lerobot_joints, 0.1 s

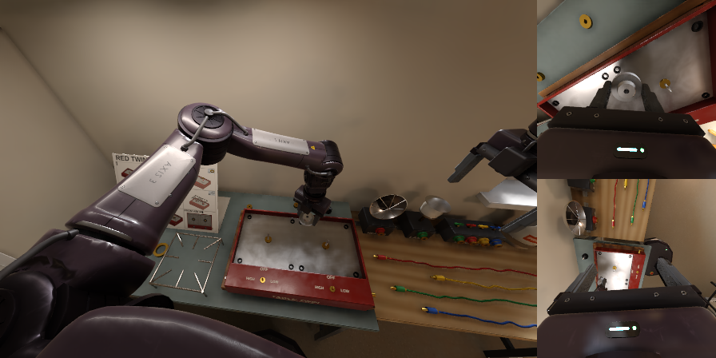R joints 155 31 -147 96 -74 50 -162, 489 -272 417, 0 0 -100, -90 -44 0, 110. L joints 97 9 -116 75 -68 13 138, 533 34 126, 0 0 -100, -32 -95 -1, 54. Torso joints 780. Base. Camera 133 29 694, 66 26 -71, 36 -93 0
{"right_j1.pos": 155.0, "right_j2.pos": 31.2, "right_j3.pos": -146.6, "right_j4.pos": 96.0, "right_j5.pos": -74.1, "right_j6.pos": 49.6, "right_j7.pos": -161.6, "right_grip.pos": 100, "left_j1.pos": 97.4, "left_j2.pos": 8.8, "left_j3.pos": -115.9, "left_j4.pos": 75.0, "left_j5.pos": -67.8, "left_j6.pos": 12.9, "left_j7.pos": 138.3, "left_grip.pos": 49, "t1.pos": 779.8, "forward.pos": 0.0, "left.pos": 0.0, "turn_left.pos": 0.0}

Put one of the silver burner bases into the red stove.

{"right_j1.pos": 155.0, "right_j2.pos": 31.2, "right_j3.pos": -146.5, "right_j4.pos": 96.0, "right_j5.pos": -74.1, "right_j6.pos": 49.6, "right_j7.pos": -161.5, "right_grip.pos": 100, "left_j1.pos": 96.8, "left_j2.pos": 2.7, "left_j3.pos": -114.2, "left_j4.pos": 75.6, "left_j5.pos": -68.5, "left_j6.pos": 11.9, "left_j7.pos": 137.3, "left_grip.pos": 39, "t1.pos": 779.9, "forward.pos": -0.1, "left.pos": 0.2, "turn_left.pos": 0.0}
